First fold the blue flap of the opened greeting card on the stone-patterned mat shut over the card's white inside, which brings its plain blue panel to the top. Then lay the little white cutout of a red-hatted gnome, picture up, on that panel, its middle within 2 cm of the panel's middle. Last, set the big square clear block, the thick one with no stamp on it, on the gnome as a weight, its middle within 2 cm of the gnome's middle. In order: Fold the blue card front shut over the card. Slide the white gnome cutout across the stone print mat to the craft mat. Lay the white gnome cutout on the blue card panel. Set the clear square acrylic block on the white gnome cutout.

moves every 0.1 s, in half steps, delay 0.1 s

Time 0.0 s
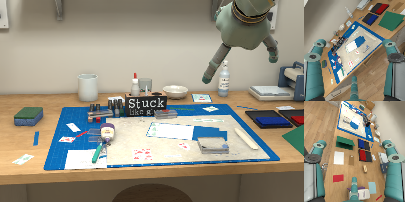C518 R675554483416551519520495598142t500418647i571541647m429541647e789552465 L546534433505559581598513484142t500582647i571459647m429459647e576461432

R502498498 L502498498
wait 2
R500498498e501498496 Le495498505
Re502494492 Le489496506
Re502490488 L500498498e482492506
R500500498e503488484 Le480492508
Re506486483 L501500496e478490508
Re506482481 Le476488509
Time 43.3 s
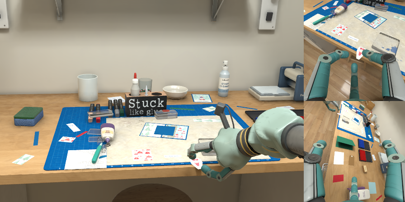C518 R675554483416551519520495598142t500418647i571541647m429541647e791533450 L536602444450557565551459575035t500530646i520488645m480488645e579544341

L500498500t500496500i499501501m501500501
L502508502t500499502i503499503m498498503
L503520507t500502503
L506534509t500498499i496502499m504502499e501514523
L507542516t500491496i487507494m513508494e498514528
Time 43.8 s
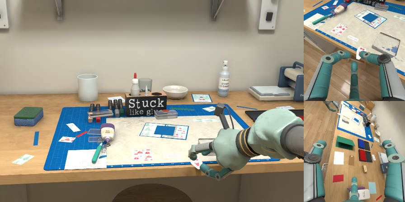C518 R675554483416551519520495598142t500418647i571541647m429541647e791533450 L536603445450558565551459575026t500523646i518490646m482489646e579545341

L504536521t500500501i501499501m498500501e489510532
L501524525e485508534
L499510524e482502529
L498502520i504498501e481498523
Lm499499500e485498515
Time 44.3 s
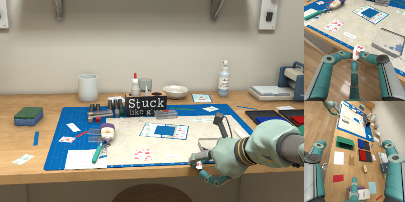C518 R675554483416551519520495598142t500418647i571541647m429541647e791533450 L536609449450557565551459575025t500521647i517490647m482490646e578547347

hold
hold
hold
hold
Lt500494500i496502500m504502500
hold
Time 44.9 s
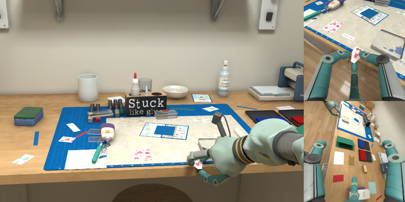C518 R675554483416551519520495598142t500418647i571541647m429541647e791533450 L536609450450558565551459575027t500522647i519489647m481490646e576547348

Lt500494500i495502500m504502500
Lt500494500i495503500m504502500
Lt500494500i495503500m504502500
Lt500494500i495503500m504502500
Lt500494500i495503500m505503500
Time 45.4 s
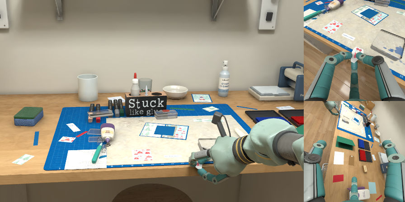C518 R675554483416551519520495598142t500418647i571541647m429541647e791533450 L536609450450558565551459575013t500513647i513492647m486492647e576547348

Lt500493499i495503499m501501499
Li495503500
Lt500496498i499501499m504503498
Lt500494497i495503497m509506496
Li495503496m510506496
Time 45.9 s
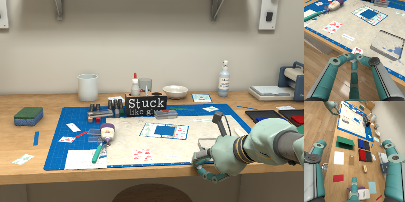C518 R676554483416551519520495598142t500418647i571541647m429541647e791533450 L536609450450557565551459575005t500508648i507496647m486491648e576547348

Lt500494497
hold
hold
hold
L500498500
L500492500e483488505
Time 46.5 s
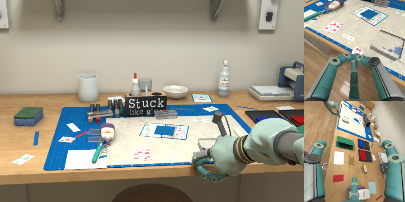C518 R675554483416551519520495598142t500418647i571541647m429541647e791533450 L536609450450557565551459575003t500507647i506496646m488492648e576547348

L502478502e469474504
L500460508
L496442518500498500500
L493430531500496498500
L485432550498488498500t500496498i497503498m503503498
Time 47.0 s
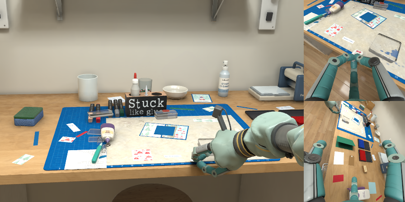C518 R675554483416551519520495598142t500418647i571541647m429541647e791533450 L536605451450557565551459575000t500506647i506496646m492494646e571542349

L476440573497480495500
L465458597493470492500
L457474618492462490500e485534648
L450488630492456488500e508550675
L448494638492454488500e525550693
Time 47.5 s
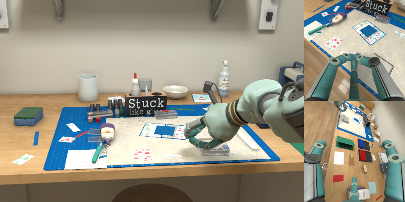C518 R675554483416551519520495598142t500418647i571541647m429541647e791533450 L530595465444561556539459583000t500506647i506496646m492494646e563542364

L448496640491452486500
L448494640491454486500i496503498m504503498
L452492631492456488500t500495498
L457492618494462491500e564486702
L468492591495470493500e565482667
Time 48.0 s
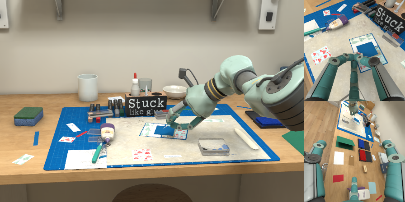C518 R675554483416551519520495598142t500418647i571541647m429541647e791533450 L520596489436568535510462592000t500506647i506496646m492494646e569548402

L480494565497478495500m505504497e561482629
L492496537i495504497e540486580
L499496516498494498500i496503498m504503498
Lt500496498i497503498m503503498
hold
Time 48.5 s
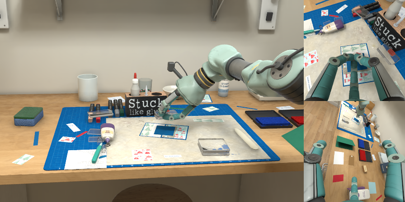C518 R675554483416551519520495598142t500418647i571541647m429541647e791533450 L514595504434572521492465593000t500506647i506496646m492494646e578545426

hold
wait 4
L498496498
hold
hold
hold
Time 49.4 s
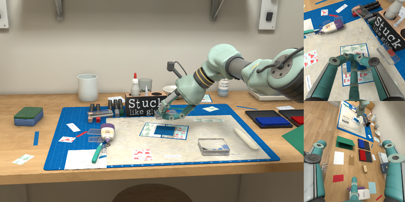C518 R675554483416551519520495598142t500418647i571541647m429541647e791533450 L514595504434572521492466594000t500506647i506496646m492494646e578545426

hold
L501504496
L501512496
L503520496
L505524497
L507520495
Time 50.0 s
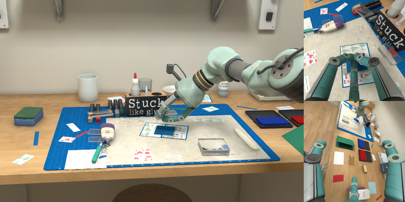C518 R675554483416551519520495598142t500418647i571541647m429541647e791533450 L514598504434572521492466594000t500506647i506496646m492494646e579545427

L509516494
L509510494
L509506494
hold
L505500497
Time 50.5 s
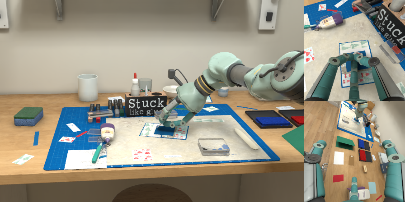C518 R675554483416551519520495598142t500418647i571541647m429541647e791533450 L515601504434572521492466594000t500506647i506496646m492494646e580546427

hold
hold
hold
Lt500497499i497502499m502502499
Lt500499500i499501500m501501500
Lt500501500i501500500m499500500
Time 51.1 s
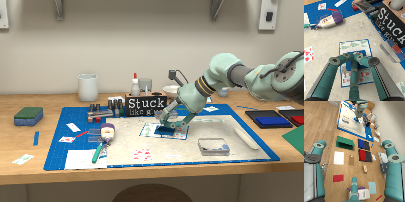C518 R675554483416551519520495598142t500418647i571541647m429541647e791533450 L516601504434572521492466594000t500506647i506496646m492494646e580546427

Lt500502500i502499500m498499500
Lt500503499i503498499m497498499
Lt500504500i504498500m496498500
Lt500513499i511494500m490494500
Lt500513500
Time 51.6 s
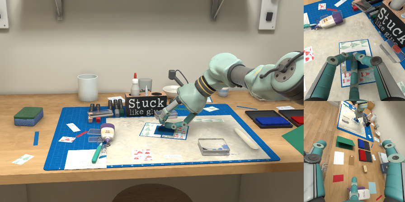C518 R675554483416551519520495598142t500418647i571541647m429541647e791533450 L516601504434572521492466594009t500511647i510494646m488492646e580546427

Li508496500m494497500
Lt500504500
hold
hold
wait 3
L505496497
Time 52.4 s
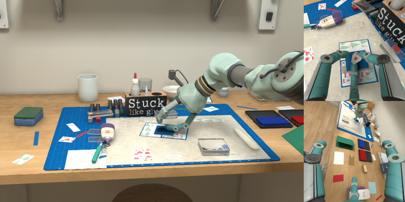C518 R675554483416551519520495598142t500418647i571541647m429541647e791533450 L516601504434572521492466594030t500523647i520489646m480488646e580546427

L509496494
L516496493
L522496492
L528490492
L533482489
L540472484
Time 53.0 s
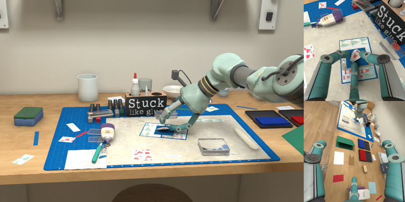C518 R675554483416551519520495598142t500418647i571541647m429541647e791533450 L518601503434572521492466593030t500523647i520489646m480488646e581548425

L545466483
L545466483
L538472485
L524480491
hold
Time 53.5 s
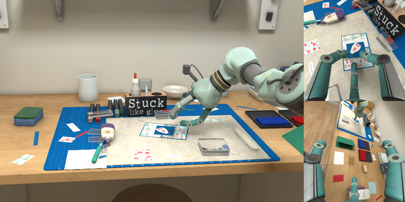C518 R675554483416551519520495598142t500418647i571541647m429541647e791533450 L526596500434572521492465593030t500523647i520489646m480488646e581551419

hold
hold
hold
L506496493504494499500t500508500i508496500m492496500
L509494488509486498500t500517500i515491500m485492500
L517494479515472495500t500523499i521488500m479488500
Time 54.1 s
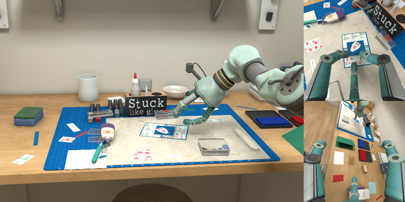C518 R675554483416551519520495598142t500418647i571541647m429541647e791533450 L528595500434572521491465593033t500525647i521488646m479487646e581552418

L525492470522460492500t500526499i523486500m477487500
L533490460529448490500t500524500i522487500m478487500e522516492
L539488453533438487500
L542488447538432485500
L542488446540428484500
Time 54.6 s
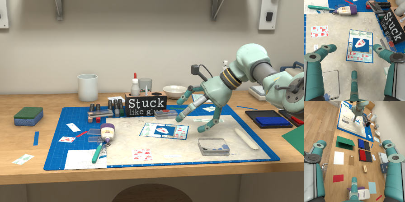C518 R675554483416551519520495598142t500418647i571541647m429541647e791533450 L532594494434573514466453582104t500561647i552470647m448470647e584554416

L542488446540426484500
L542488446540426484500
L542488447538426484500e530518494
L540488447538428484500
L537488451536434485500
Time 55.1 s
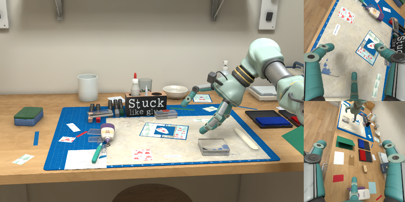C518 R675554483416551519520495598142t500418647i571541647m429541647e791533450 L540592484438578503430442541109t500563647i554469646m446468647e591559414

L532488454532442486500
L528490465525454489500
L520492474518466494500
L512496484509480496500
hold
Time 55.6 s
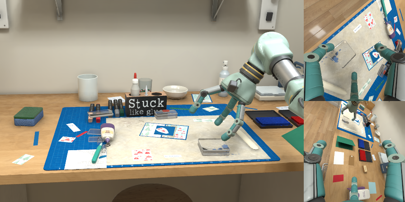C518 R675554483416551519520495598142t500418647i571541647m429541647e791533450 L547591475445583498417445500109t500563647i554469646m446468647e596562411

hold
L500496498
hold
hold
L495508497502498500500t500497500i498501500m502502500
L486520497t500494500i495503501m504503501
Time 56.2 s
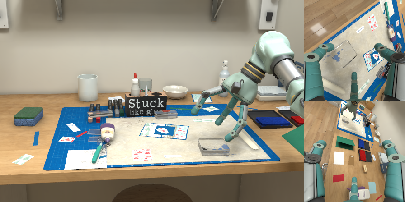C518 R675554483416551519520495598142t500418647i571541647m429541647e791533450 L547591475446584497416446495109t500563647i554469646m446468647e597562411

L478538495t500498500i498501500m502501500
L475546495500498500500t500497500i496502500m504502500
L481550494t500494500i492505500m508504500
L487544495t500501500i501500500m499499500
L495536497
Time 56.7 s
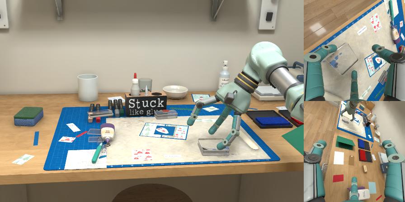C518 R675554483416551519520495598142t500418647i571541647m429541647e791533450 L544597474446584496416446494097t500557647i549472647m451472647e598563411

L498526498i505497500
hold
hold
hold
L500498498
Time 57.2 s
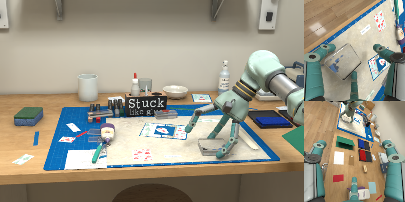C518 R676554483416551519520495598142t500418647i571541647m429541647e791533450 L543603474446584496416446494103t500560647i552470647m448470647e599564411

hold
hold
Lm500500499
hold
L500500498
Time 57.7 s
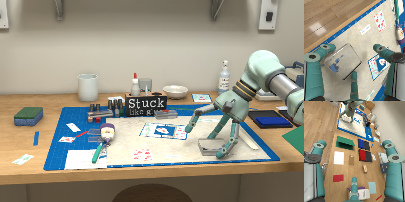C518 R676554483416551519520495598142t500418647i571541647m429541647e791533450 L543603474446584496416446494103t500560647i552470647m448470647e599564411

hold
hold
hold
Lt500499500m502501501
Lt500491500i492504500m509505501
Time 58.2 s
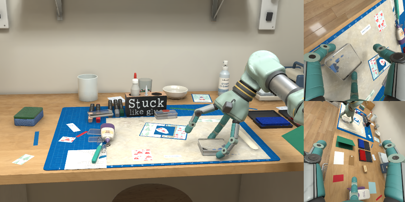C518 R676554483416551519520495598142t500418647i571541647m429541647e791533450 L543603474446584496416446494103t500560647i552471647m448470646e600564411

Lt500488500i490505500m511506501
Li490505500m510506500
Lt500494500i496502500m504502500
Li501499500m499499500
Lt500507500i496502500m504501500
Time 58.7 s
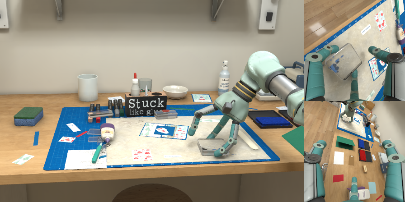C518 R675554483416551519520495598142t500418647i571541647m429541647e791533450 L543603474446584496416446494083t500547647i545475647m456475647e600564411

Lt500504500i491504499m509505499
Lt500498499i486507498m514508497
Lt500494499i486507498m514507497
hold
hold
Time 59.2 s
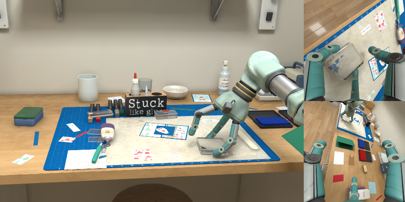C518 R675554483416551519520495598142t500418647i571541647m429541647e791533450 L543603474446584496416446494079t500547646i544478646m458480646e600564411

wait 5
L500494498
hold
hold
hold
hold
L500492500e491496502
L500488500
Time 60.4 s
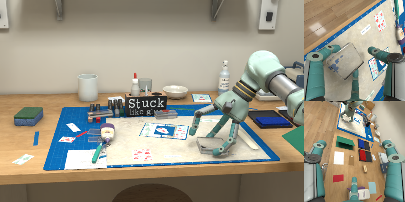C518 R675554483416551519520495598142t500418647i571541647m429541647e791533450 L543603474446584496416446494078t500546646i544479646m458480646e600564411

L497478504
L492470509
L480462518500502500500
L467458532500506500500
L449462547500512500500
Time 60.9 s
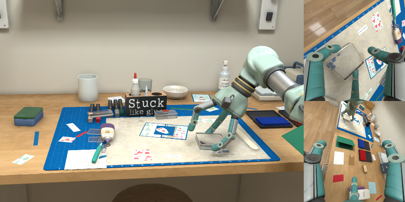C518 R675554483416551519520495598142t500418647i571541647m429541647e791533450 L542600475446584496416446494078t500546646i544479646m458480646e597563412

L436470562500518500500
L423482574500526500500
L415490582500530500500
L408496585502532500500
L408498587502532500500
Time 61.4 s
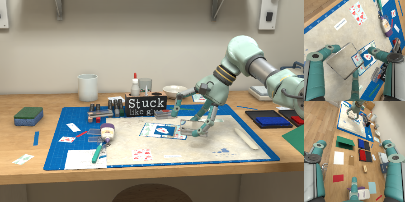C518 R675554483416551519520495598142t500418647i571541647m429541647e791533450 L529595487446584502416446505078t500546646i544479646m458480646e591555422

L415498582502530500500
L425498572502528500500
L443498555502522500500
L459496538502516500500
L477496522502510500500
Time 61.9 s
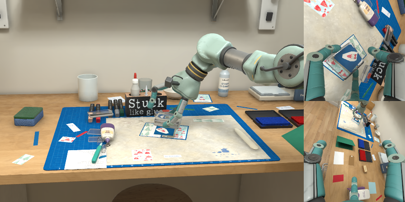C518 R675554483416551519520495598142t500418647i571541647m429541647e791533450 L513596503447584513419446521078t500546646i544479646m458480646e584541437

hold
hold
hold
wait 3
L505494497
hold
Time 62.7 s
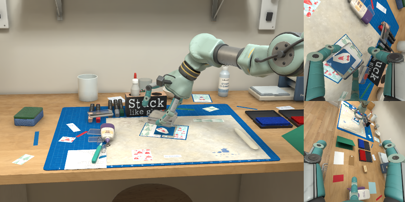C518 R675554483416551519520495598142t500418647i571541647m429541647e791533450 L510596506448584516420445524078t500546646i544479646m458480646e582536440

hold
hold
L503494496
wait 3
L503502496
L503510496
L503520496
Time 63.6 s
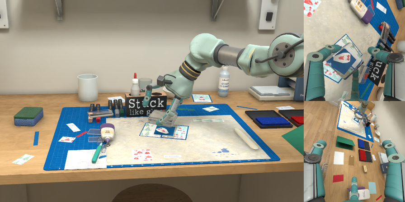C518 R675554483416551519520495598142t500418647i571541647m429541647e791533450 L510596506448584516420445524078t500546646i544479646m458480646e582537440

L503526496
L502524498
L503520496
L503514496
L503508496
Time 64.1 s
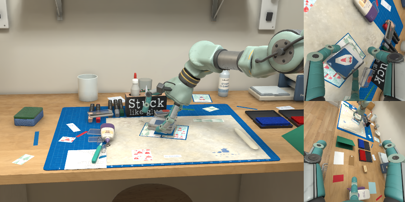C518 R675554483416551519520495598142t500418647i571541647m429541647e791533450 L510601506448584516420445524078t500546646i544479646m458480646e582535441

hold
hold
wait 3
Lt500504501i493500500m506500500
Lt500513501i504494501m495493501
Lt500518500i511490500m487489500
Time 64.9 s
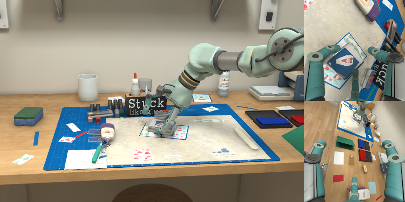C518 R675554483416551519520495598142t500418647i571541647m429541647e791533450 L510603506448584516420445524078t500546646i544479646m458480646e582534442

Li512490500m486489500
Li509493499
Lm496497500
Lt500501500i501499500
hold
